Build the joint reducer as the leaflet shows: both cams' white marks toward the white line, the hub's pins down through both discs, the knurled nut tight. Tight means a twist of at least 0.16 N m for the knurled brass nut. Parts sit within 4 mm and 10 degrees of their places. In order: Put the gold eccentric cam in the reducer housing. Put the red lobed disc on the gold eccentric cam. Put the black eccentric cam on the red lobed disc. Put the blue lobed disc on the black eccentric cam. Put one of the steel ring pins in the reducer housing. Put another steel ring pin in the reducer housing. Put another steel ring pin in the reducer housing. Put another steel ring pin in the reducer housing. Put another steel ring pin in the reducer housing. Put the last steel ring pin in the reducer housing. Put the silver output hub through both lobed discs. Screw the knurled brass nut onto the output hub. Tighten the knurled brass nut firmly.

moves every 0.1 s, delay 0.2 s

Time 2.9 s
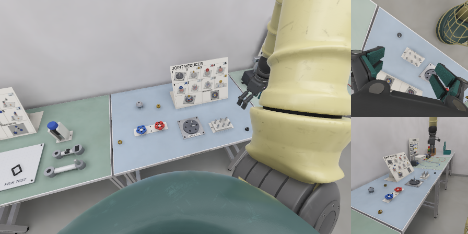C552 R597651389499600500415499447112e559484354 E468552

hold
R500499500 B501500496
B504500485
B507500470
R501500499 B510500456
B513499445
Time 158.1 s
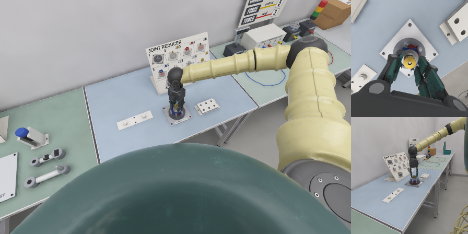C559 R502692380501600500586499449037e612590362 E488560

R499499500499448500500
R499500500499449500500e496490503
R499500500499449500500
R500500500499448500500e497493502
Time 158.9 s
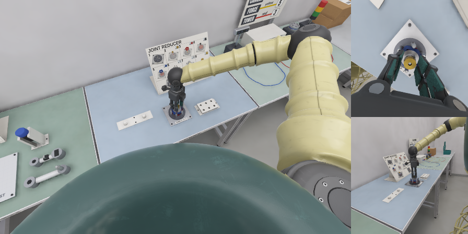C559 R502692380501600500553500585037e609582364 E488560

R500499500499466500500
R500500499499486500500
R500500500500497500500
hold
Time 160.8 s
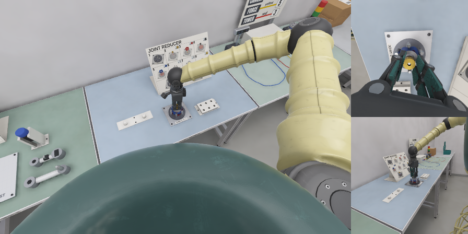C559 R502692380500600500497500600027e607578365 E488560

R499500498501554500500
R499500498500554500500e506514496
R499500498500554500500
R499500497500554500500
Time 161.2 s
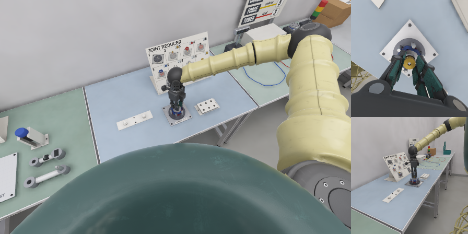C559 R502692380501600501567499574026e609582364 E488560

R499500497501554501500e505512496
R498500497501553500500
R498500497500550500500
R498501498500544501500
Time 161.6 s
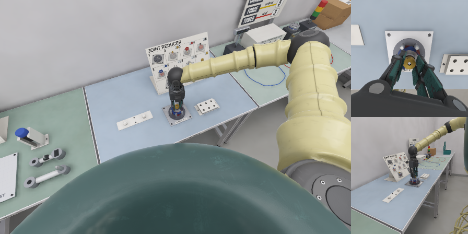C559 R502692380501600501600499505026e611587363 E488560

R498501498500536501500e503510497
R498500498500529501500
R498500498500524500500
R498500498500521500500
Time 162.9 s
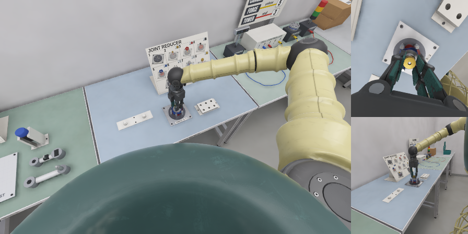C559 R502692380501600501561500421027e613592361 E488560

hold
hold
hold
R500500500500500500533
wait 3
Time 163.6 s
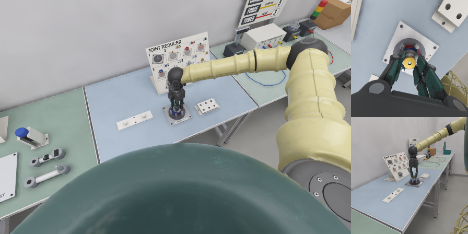C559 R502692380501600501561500421041e613592361 E488560

R499499500
R499490499500501500500
R499479498499501501500
R499466497499493501500
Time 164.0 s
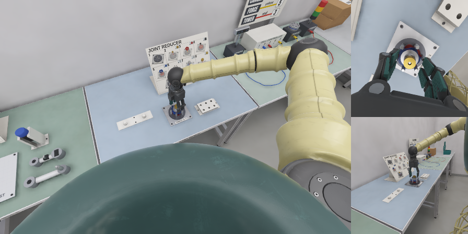C559 R502691380501600501561500421060e613592361 E488560

R500457496500483500500
R502454493500475500500e510476497
R504456488500469500500
R507461482500466500500
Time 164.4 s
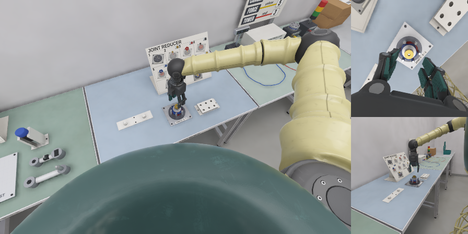C559 R502676378500600500573501432060e615584361 E488560

R509465477499465499500
R512473470499466499500e515485491
R512482465499469500500e518493489
R511496470499476500500
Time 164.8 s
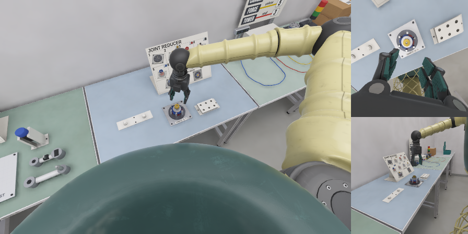C559 R506660370500600501597500475060e621574358 E488560

R508507479499484499500
R504509489499492499500
hold
hold
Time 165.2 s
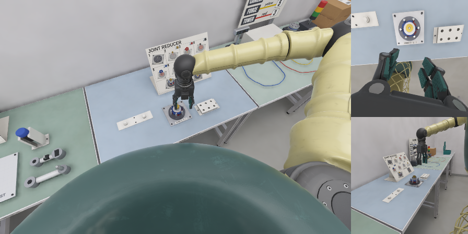C559 R510659359500600500600500507060e626573355 E488560

R500500500500500500500
R500500500
hold
hold
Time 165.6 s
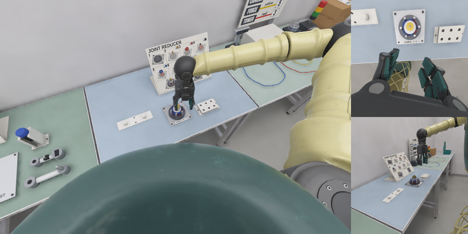C559 R510660359500600500600500508060e627573355 E488560

hold
hold
hold
hold
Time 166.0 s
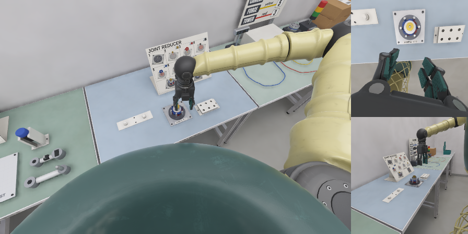C559 R510660359500600500600500508060e627573355 E488560

hold
hold
hold
hold
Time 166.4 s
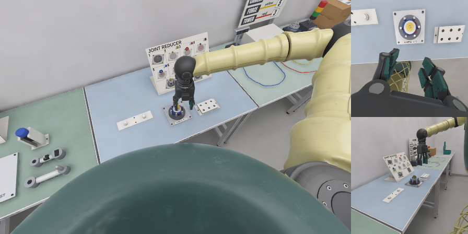C559 R510660359500600500600500508060e627573355 E488560

done
